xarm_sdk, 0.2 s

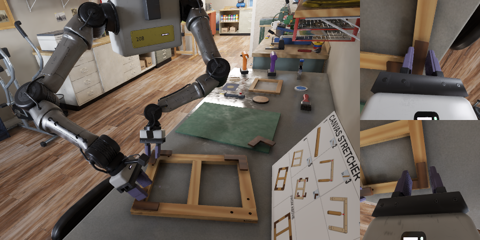R 539 -306 101, 36 43 -83, 77 -64 0, 43. L 345 -188 56, 36 -30 -89, -64 -77 0, 29. Camera 1041 -433 615, -76 42 -49, 52 85 -8
right.set_servo_cartesian([539.1, -306.3, 101.1, -180.0, -34.1, 50.4])
right.set_gripper_position(385)
left.set_servo_cartesian([345.3, -188.3, 55.7, -179.9, -27.6, -39.8])
left.set_gripper_position(259)

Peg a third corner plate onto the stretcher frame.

right.set_servo_cartesian([538.9, -306.3, 101.1, -180.0, -34.0, 50.4])
left.set_servo_cartesian([344.8, -187.9, 48.4, -179.9, -27.6, -39.8])
left.set_gripper_position(0)
